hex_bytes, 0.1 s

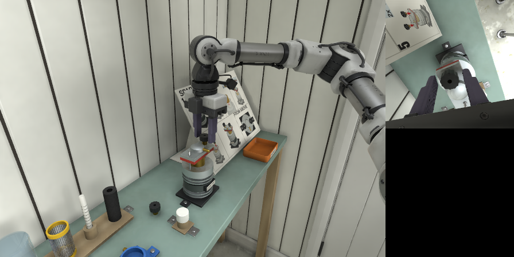R 28 274 570, 0 100 1, 69 0 -73, 42. Camera 445, -1 41 91, 100 2 0

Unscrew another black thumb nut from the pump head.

800800800800800800DB7
